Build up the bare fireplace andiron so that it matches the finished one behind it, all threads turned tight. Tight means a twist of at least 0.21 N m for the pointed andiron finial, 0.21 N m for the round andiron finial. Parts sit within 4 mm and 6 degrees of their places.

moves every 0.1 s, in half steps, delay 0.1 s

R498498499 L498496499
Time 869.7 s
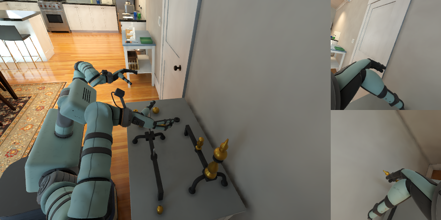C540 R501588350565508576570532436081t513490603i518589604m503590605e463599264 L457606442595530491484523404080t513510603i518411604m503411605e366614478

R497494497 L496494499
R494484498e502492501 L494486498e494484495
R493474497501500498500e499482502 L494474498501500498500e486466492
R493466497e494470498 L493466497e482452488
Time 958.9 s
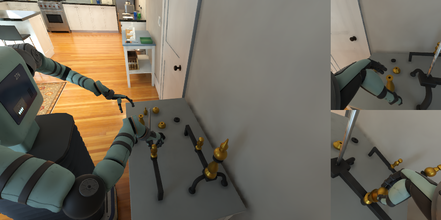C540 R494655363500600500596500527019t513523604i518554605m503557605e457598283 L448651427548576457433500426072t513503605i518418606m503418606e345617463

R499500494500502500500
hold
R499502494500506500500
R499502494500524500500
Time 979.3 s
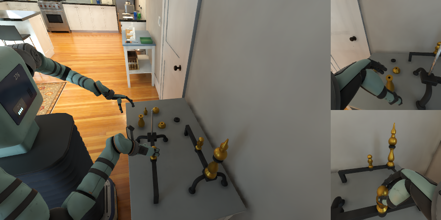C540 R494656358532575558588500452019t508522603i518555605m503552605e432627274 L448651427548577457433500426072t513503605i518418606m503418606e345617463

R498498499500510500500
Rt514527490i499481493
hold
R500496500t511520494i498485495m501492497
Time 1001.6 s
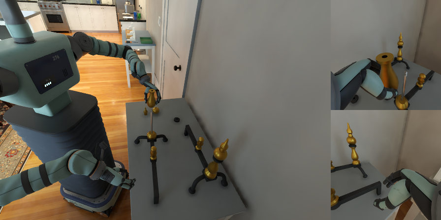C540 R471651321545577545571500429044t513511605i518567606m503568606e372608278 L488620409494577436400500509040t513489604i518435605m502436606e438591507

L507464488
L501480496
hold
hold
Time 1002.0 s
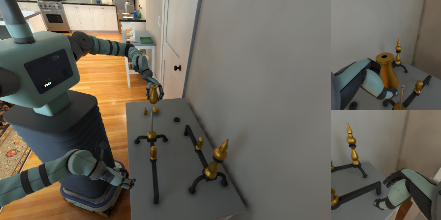C540 R471651321545577545571500429044t513511605i518567606m503568606e372608278 L490614407493577436401500510040t513489604i518435605m502436606e440589506

L499496502
Lt502468492m502513496
hold
hold
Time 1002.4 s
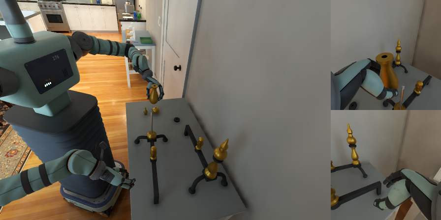C540 R471651321545577545571500429044t513511605i518567606m503568606e372608278 L490614407493577436401500510040t513489604i518435605m503436606e440589505

L494494482501500498500
L492494465505500497500
L493494458505500497500
L493496458505500497500
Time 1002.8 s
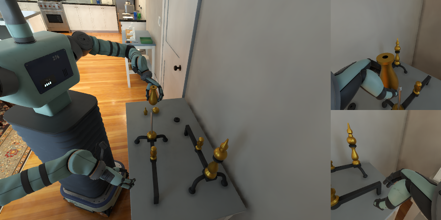C540 R471651321545577545571500429044t513511605i518567606m503568606e372608278 L489614402494578438401501510040t512489604i518436605m504436606e444591500

L494502469
L494508482503500497500
L495508493
L497506500
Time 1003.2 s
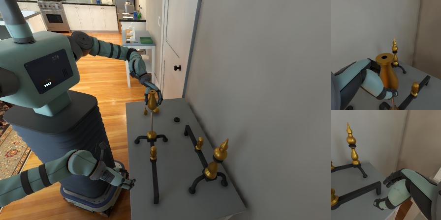C540 R471651321545577545571500429044t513511605i518567606m503568606e372608278 L489616396496580440401503510040t512489604i518436605m504436606e446594495

L497506500
L497506500
L497506500
L499506502
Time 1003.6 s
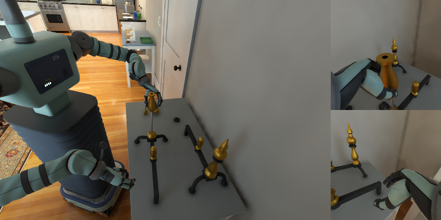C540 R471651321545577545571500429044t513511605i518567606m503568606e372608278 L489619395496580440401503510040t512489604i518436605m504436606e446596495

L497502503
hold
hold
hold
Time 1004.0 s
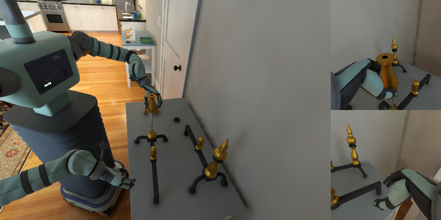C540 R471651321545577545571500429044t513511605i518567606m503568606e372608278 L489620396496580440401503510040t512489604i518436605m504436606e445596495

L497506500
L497516500t504468491
L497526500
L499534502
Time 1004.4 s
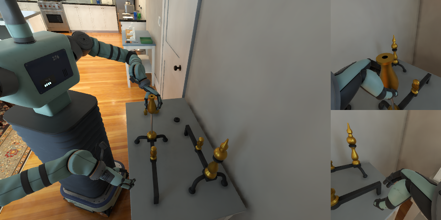C540 R471651321545577545571500429044t513511605i518567606m503568606e372608278 L489622395496580440401503510040t513489604i518436605m504436606e445598495

L499550502
L499568502
L499580502
L499586502
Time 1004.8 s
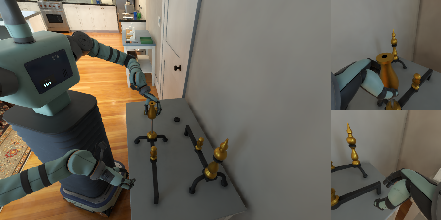C540 R471651321545577545571500429044t513511605i518567606m503568606e372608278 L489637395496580440401502510040t513489604i518436605m504436606e440607494

L499584502e477536487
L499578502e481532485
L499562502e484528487
L497548500e489522488
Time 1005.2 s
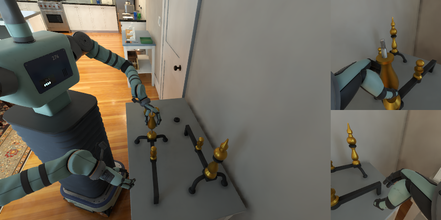C540 R471651321545577545571500429044t513511605i518567606m503568606e372608278 L489655395496580440401503510040t513489604i518436605m504437605e435615491

L497532500
L499520502
L499508502
hold
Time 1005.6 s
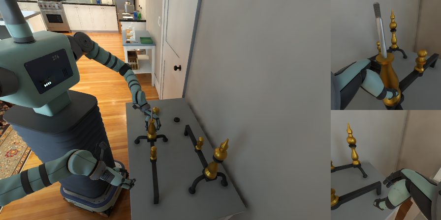C540 R471651321545577545571500429044t513511605i518567606m503568606e372608278 L489662395496580440401503510040t514489604i518436605m504437605e434617490

hold
hold
L499500502t501483497i499510498m500507498
L499500502500502500500t500499500i500500501m500501500
Lt500501500i500499500m500499500
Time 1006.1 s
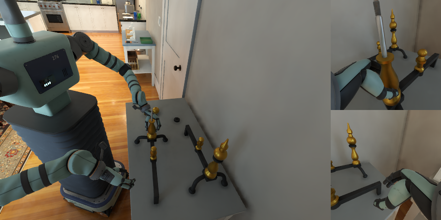C540 R471651321545577545571500429044t513511605i518567606m503568606e372608278 L489662395496580440401503510041t514490604i518436605m504436605e434617490

Lt500501500i500499500m500498500
L499498502500502500500t500501500i500498500m500498500
L497498503t500502500i500498500m500497500
L499496504500502500500t499507500i500492500m500492500
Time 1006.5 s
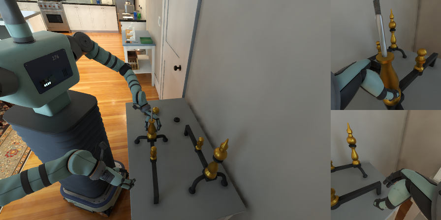C540 R471651321545577545571500429044t513511605i518567606m503568606e372608278 L489663396495580440401503512046t514492604i518433605m504434606e434617490

L499496507t499508500i500489500m500489500
L501492524500502500500t499505500i500492500
L505488545
L512486568500498500500
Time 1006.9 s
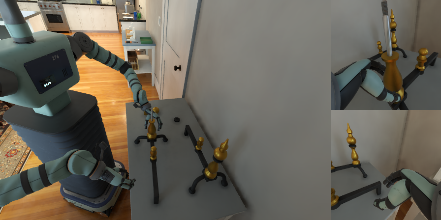C540 R471651321545577545571500429044t513511605i518567606m503568606e372608278 L489662399494580440401503513063t513499605i518423606m503423606e434615492

L521488586503496500500
L536502589510488500500
L550518584516478503500
L558526578519472502500t500499500e504492501
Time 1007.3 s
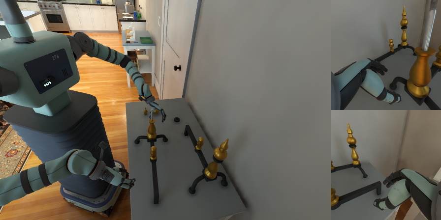C540 R471651321545577545571500429044t513511605i518567606m503568606e372608278 L496662418498583444400502506064t513499604i518423606m503423606e433607502

L561528575518472499500e508498493
L562530576518472499500
L562530576520472501500
L561528575521472499500
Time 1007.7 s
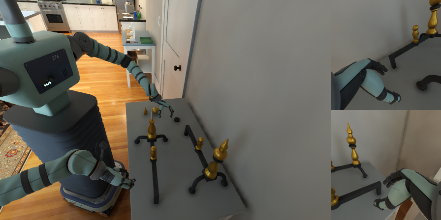C540 R471651321545577545571500429044t513511605i518567606m503568606e372608278 L510669435507590456401501486063t513499604i518423606m503423606e434606502

L561528575521472499500
L557528572518474499500
L552526563517476501500
L541520551516480500500
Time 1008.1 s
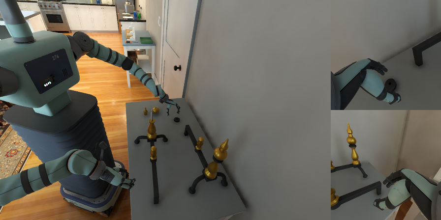C540 R471651321545577545571500429044t513511605i518567606m503568606e372608278 L524676452514595471406504467063t513499604i518423606m503423606e437608496

L529512534511486499500e519500474
L515504517e513498484
hold
L497496500
